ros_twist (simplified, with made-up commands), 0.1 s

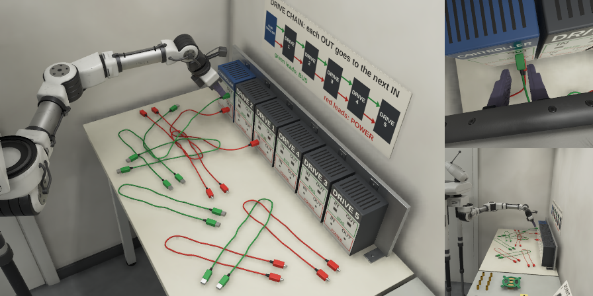R 888 341 134, 51 5 -86, 9 -100 0, 27. Base. Camera 337 -820 1053, 32 66 -68, 90 -43 1

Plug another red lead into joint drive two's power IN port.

twist: {linear: {x: -0.125, y: 0.074, z: -0.027}, angular: {x: -0.04, y: 0.01, z: 1.08}}
gripper: {position: 0.027}
cmd_vel: {linear: {x: 0.000, y: 0.000}, angular: {z: 0.00}}
